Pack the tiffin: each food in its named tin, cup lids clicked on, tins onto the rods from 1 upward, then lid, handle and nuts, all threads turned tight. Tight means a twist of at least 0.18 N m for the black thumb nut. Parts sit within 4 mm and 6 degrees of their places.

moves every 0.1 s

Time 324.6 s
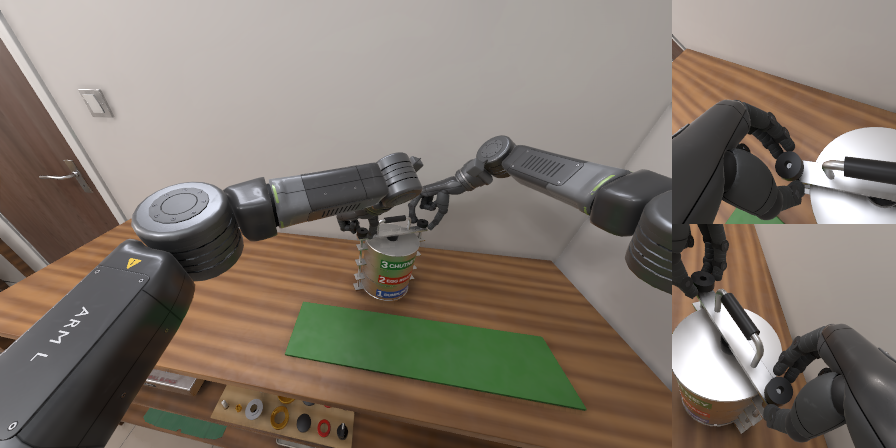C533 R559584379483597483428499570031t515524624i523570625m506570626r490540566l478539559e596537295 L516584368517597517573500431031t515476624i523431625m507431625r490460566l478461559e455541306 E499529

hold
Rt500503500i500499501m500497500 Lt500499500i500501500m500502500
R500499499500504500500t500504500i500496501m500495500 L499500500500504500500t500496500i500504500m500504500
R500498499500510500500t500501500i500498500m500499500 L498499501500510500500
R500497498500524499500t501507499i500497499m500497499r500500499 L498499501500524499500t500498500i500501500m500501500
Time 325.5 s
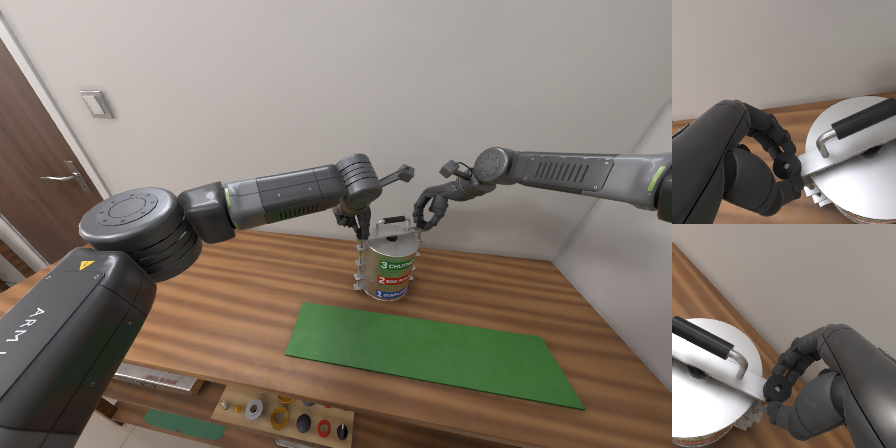C533 R559585379477597495481500598021t513529623i523566625m506565624r491540563l479539557e600522285 L516585369523597504521499402021t517471624i523435624m506434624r490460563l479461557e437544308 E499529

R498498498500528500500t504518495i499492498m499493498l501500498e485476494 L497498501500528499500t500475491m500514495r500500497
R498498498500528500500t505520494i499491497m500492497r499500497l500500498e492489497 L498498501500528500500t500478493i499509498m499511496r500500497l500500498e486505499
R498498499500529500500t505519494l500500498e497498501 L498498501500528500500t499482494i499507498m500509497r500500497l500500498
R497498499500530499500t505517495i499491498m500493498r500501497l500500498e497503505 L498498501500529499500t498485495i499505498m500507497l500499498
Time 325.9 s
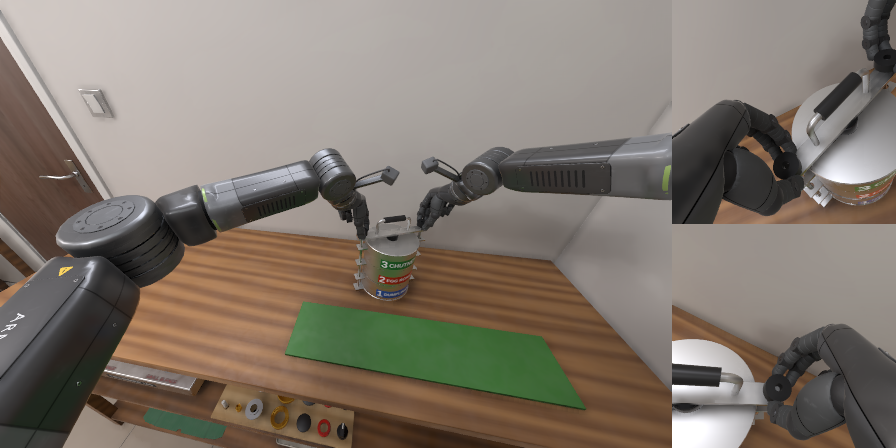C533 R560585378476597505522501598020t513530624i524566625m506564624r490540559l479539554e597515283 L516585369523597494479499402021t517471624i524436625m506434625r490460560l479461554e431547308 E499529

R497498499500530499500t505516496i499492498l500501498e497508508 L499498501500530499500t498490497i499503499m500505498r500499498l500499498
R497498499500531499500t505515496i499493498m500494498r500501498e497514512 L499498502500531500500t497493498i499501500m500504499r500499498l500499498
R497498500500532499500t505513496i499494498m500495498r499501498l500501499e497522517 L499498502500531500500i499502500m500505499
R497498500501533499500t505511497i499496499m500496498l500501499e496530522 L500498501500532499500t498489497i499504499m500506498r500499499l500499499
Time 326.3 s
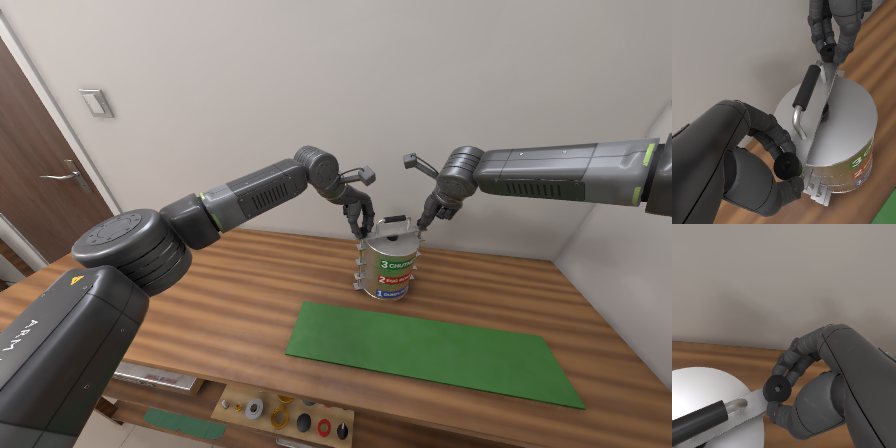C533 R559584378481597514562501578021t513529624i524566625m506564624r490541557l479540552e596520287 L516584369518597485438499421023t516472624i523435625m506434625r490459557l478459552e433552309 E499529

R497498500501531500500t505510498m500497499r500501499e496538524 L500499501500530499500
R498498500500519500500r500502499l500501499e497528516 L499499501500519500500t498487497i500505499m500508498r499499499
R499498500t505511498i499495499m500496499 L499498500r499499499
Lt497486496r499498499
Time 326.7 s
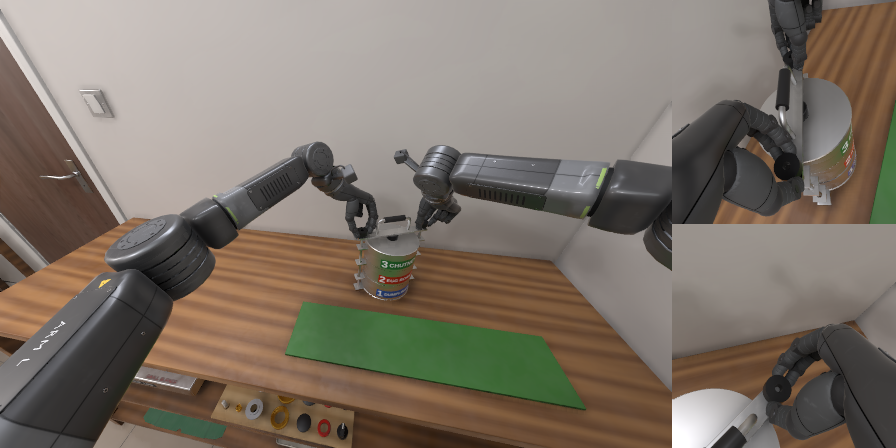C533 R559584378486597520582500557022t514528624i523566625m506564625r490543556l478542551e595530293 L516584369513597480418499442022t516472624i524436625m507435625r490458556l478458551e439554309 E499529

R499498501500501500500 Lt497488497i499503499m499506498
Rt505510498i500496499m500497499 Lt497491497i500502499m499505498
Rt505508498i500498499m500498499 Lt497494499i500501500m500504499
R499499499t504507498m500499499r500500501l500500501 Lt497495499m500503499r500500501l500500501
